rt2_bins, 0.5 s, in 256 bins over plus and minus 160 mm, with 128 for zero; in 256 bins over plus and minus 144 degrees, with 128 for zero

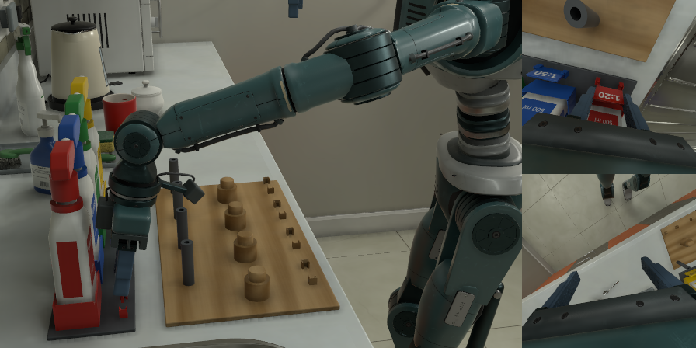R 371 -190 317, 0 0 -100, 0 100 0, 110. L 549 547 58, 19 6 -98, -30 95 0, 49. Base. Camera 239 1368 569, 12 -92 -38, -99 -13 0

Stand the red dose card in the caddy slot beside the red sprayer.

0 128 128 128 128 128 128 0 128 127 119 128 128 128 165 128 128 128
